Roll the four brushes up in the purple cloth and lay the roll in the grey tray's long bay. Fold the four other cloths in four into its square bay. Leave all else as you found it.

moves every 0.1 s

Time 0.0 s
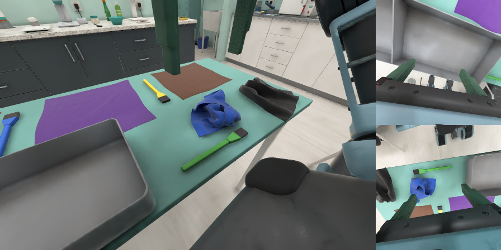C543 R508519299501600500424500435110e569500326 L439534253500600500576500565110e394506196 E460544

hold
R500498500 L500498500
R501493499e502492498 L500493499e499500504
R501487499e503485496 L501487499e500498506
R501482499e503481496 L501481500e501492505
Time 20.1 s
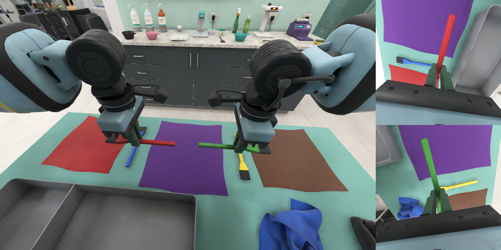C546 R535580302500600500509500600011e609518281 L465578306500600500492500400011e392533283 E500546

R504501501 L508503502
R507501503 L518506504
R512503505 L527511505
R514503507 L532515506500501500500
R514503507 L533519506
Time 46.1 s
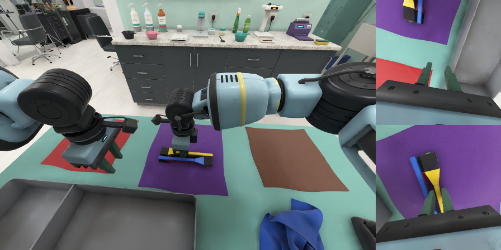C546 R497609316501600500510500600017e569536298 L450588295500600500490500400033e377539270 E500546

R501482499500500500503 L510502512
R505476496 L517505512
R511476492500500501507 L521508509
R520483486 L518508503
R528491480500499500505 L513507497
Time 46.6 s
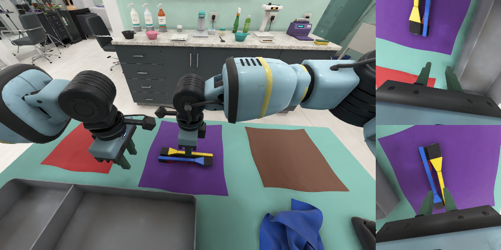C546 R504599312500600500510500600030e576530297 L458591299500600500490500400036e384541277 E500546

R531496477 L509506494
R531497477500500500504 L507506494
R530498476e530492489 L507506494
R530499475 L507507494
R528499474 L507509494
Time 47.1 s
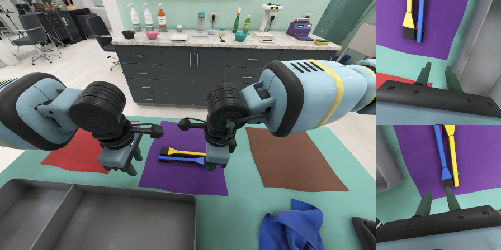C546 R520597299499600501509499600034e593526291 L463595296500600500490500400036e387542280 E500546

R526501473 L507512495
R520508476 L507515496
R514514480499500500503 L505516497
R508515485 L503514498e504503502
R505511490 L502510499
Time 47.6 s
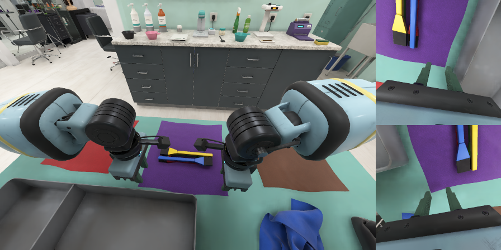C546 R528602288499600500509500600037e603529287 L465603294500600500490500400036e389546281 E500546

R502506495
hold
L500500500
hold
R500501500 L500502500
R500508500 L500508500500500501500
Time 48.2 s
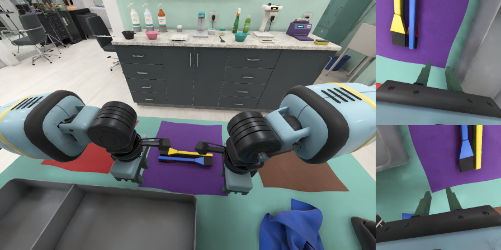C546 R529604287499600500509500600037e603530288 L466604294500600500490500400036e389547282 E500546

R499516500 L500516500
R498520501500500499500 L500520501
R498518501 L500519500
R499511500 L500511500
L500504500
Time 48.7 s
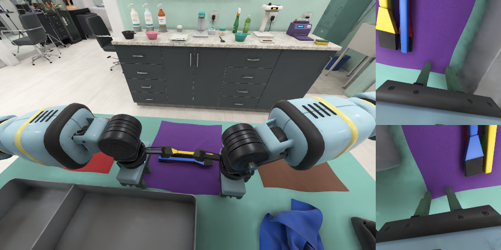C546 R528612287500600500509500600037e601535289 L466612294499600500490500400036e390551282 E500546

hold
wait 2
R500501500 L500501500
R500502500 L500502500
R500503500 L500503500
R500503500 L500503500
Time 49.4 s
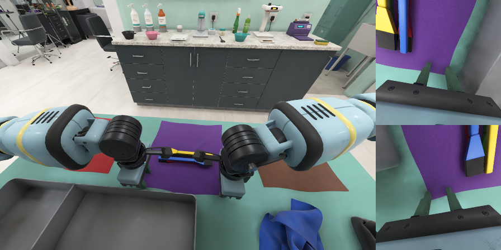C546 R528612287500600500509500600037e601535290 L465613294499600500490500400036e390552282 E500546

R500504500500500500497
R500503500500500500495 L500503500500500500496
R500503501 L501503501
R500503503501500500495 L501503502500500500495
R500503504 L500503503
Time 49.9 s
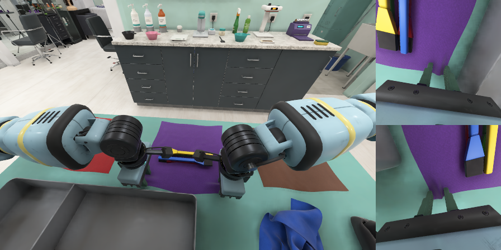C546 R528612288500600500509500600027e601536290 L466613295499600500490500400027e390552282 E500546

R501503504500500500495 L500503504500500500495
R501502504 L500503504
R501503504500501500496 L500503503500499500496
R501503504 L500502504
R501502504501500500495 L500503504500500500495
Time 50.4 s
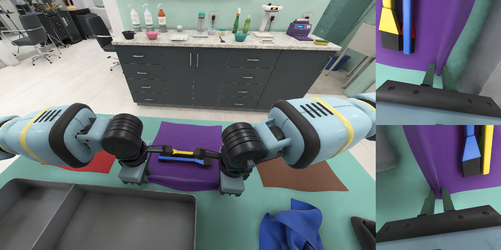C546 R528612289500600500510500600019e602536290 L466613296500600500491500400018e390552282 E500546

L500503504
R500503503500500500496 L500503503500500500496
R501503505 L500502505
R501503506500500500497 L501503506500500500497
R501503505
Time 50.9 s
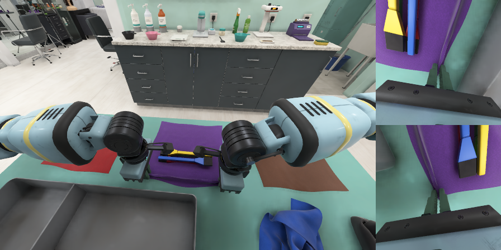C546 R528612291500600500509500600007e602536290 L466613298500600500490500400007e391552283 E500546

hold
hold
R500502501500500500497 L500503501500500500497
R500502501500500500504 L500503501500500500504
R500502501500500500504 L499503501500500500504
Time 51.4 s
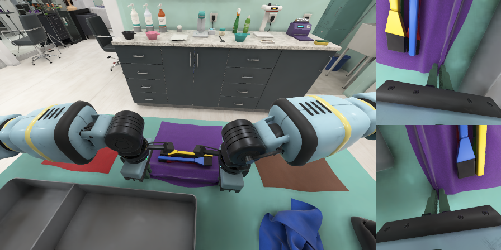C546 R528612291500600500509500600007e602536289 L466613298499600500490500400007e391552283 E500546

R501502501500500500504 L499503501500500500504
hold
hold
R500502501
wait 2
R501497502499500500500 L500498502498499500500
R501492504497500500500 L500492503496499500500
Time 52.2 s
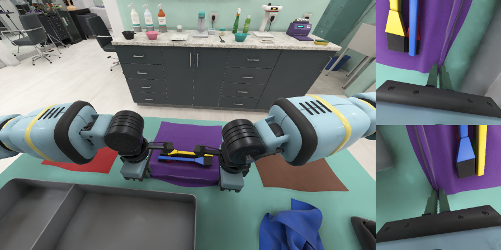C546 R528612291500600499509501600007e602536289 L466612298500600499491499400007e391552283 E500546

R501487507494500500500 L500486506493500501500
R501484508491500500500 L500484508491500501500
R501485509489500501500 L501485509489500501500
R501488509488500501500 L501488509488500501500
R501492510488500501500 L501491510488500501500
